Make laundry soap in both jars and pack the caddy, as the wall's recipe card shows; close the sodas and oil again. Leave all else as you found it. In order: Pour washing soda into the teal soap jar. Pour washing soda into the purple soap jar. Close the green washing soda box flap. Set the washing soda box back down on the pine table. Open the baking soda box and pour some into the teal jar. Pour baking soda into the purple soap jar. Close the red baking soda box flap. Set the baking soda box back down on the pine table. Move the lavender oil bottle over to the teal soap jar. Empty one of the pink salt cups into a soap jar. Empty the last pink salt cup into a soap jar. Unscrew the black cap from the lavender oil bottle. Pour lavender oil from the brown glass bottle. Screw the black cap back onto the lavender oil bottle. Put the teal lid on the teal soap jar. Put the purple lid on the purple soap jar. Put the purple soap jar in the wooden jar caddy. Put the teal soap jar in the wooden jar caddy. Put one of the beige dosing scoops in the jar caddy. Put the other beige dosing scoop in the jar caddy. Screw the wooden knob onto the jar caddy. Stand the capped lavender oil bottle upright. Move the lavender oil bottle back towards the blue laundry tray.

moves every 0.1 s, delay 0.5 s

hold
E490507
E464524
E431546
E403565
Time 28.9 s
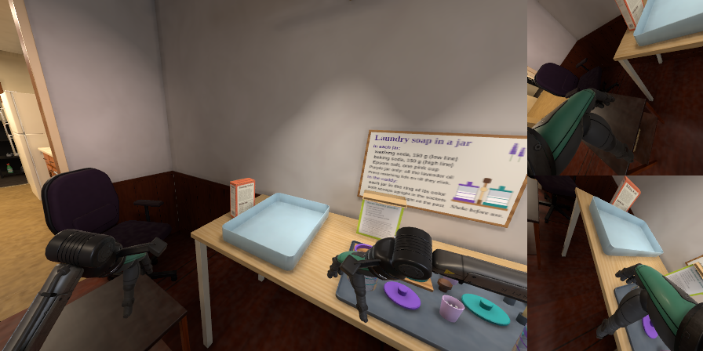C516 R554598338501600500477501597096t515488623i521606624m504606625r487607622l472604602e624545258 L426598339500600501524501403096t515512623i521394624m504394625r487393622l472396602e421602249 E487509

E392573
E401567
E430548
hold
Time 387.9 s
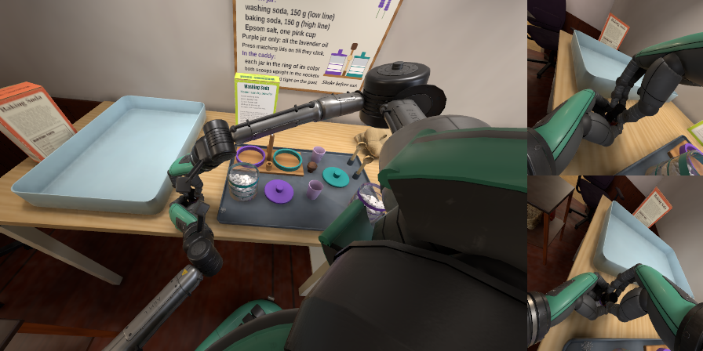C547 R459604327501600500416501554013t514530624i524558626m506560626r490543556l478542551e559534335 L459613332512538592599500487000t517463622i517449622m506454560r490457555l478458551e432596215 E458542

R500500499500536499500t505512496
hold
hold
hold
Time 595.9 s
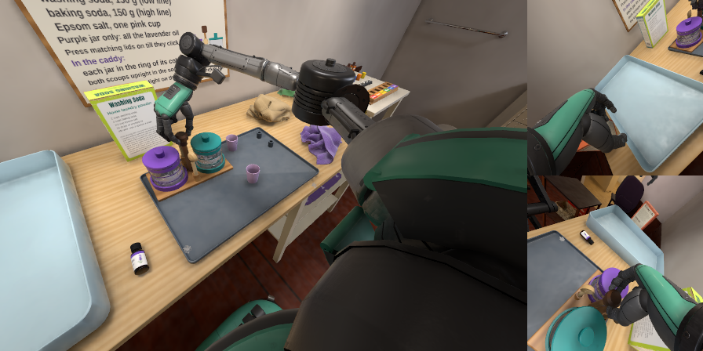C547 R448583361500600500425500434027t510524624i524565625m506567625r490540561l479540554e533535337 L369547230501600500545500411029t515483624i515422625m506456574r490460566l478461559e404547144 E458542

R500503502500502500500t518532489m498481492r499501499l500501499
hold
R501504501t518532489i497485495r499501499l500501499
hold
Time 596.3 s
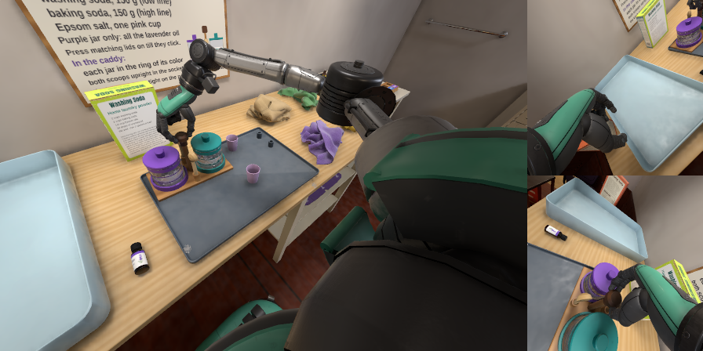C547 R448583361500600500408500461026t506525623i524564625m507567625r491540558l479540552e543533337 L369548230501600500545500411029t515483624i515422625m506456574r490460566l478461559e404547145 E458542

R500500500500500500500
Rt518532488i497483494m500484492r500502499
hold
hold
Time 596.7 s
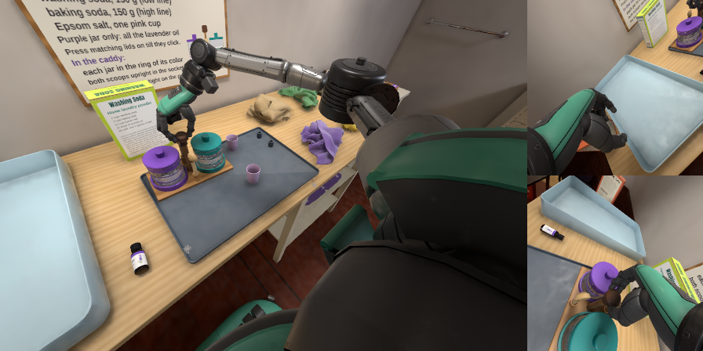C547 R448583362499600500408499461026t509525623i524565625m505566625r490541557l478541551e543533337 L369547230501600500545500411029t515483624i515422625m506456574r490460566l478461559e404547144 E458542

hold
R500499500500500500500
Rt516532488i495481493m500486494
hold
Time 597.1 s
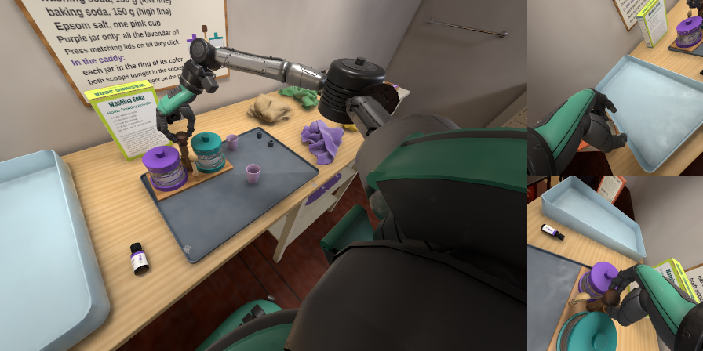C547 R448583362499600500408499461025t511525624i525566625m506565625r490543556l478542550e543533337 L369547230501600500545500411029t515483624i515422625m506456574r490460566l478461559e404546144 E458542

hold
Rt513528491i497483495m499488496
Rt506512497i499493498m500495498
Rt500499500i501500500m500501500
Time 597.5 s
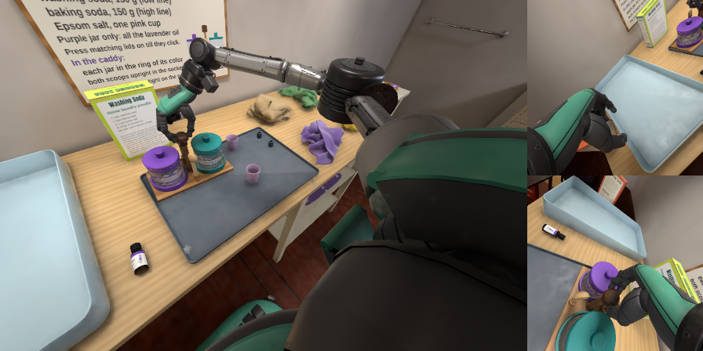C547 R448583362500600500409500460025t513525624i525566625m506564624r490543556l478542550e543533337 L369547230501600500545500411029t515483624i515422625m506456574r490460566l478461559e404546144 E458542

Rt500499500i500501500
Rt500499500i499502500m500502500
Rt501499500i499502500m500502500
Rt501496500i500504500m500505500
